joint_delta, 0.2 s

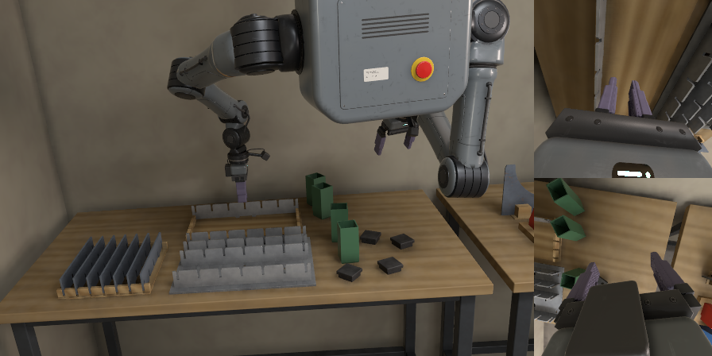R joints -14 -8 4 133 -24 -93 8, 407 -209 252, 43 4 -90, 15 -99 2, 94. L joints 74 30 -110 66 -59 -2 -153, 538 260 102, 0 0 -100, -98 18 0, 24. Torso joints 649. Base. Camera -1050 414 742, 93 -14 -34, -18 -98 -8

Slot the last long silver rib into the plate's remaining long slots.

L500495500491500504497500 B500500500
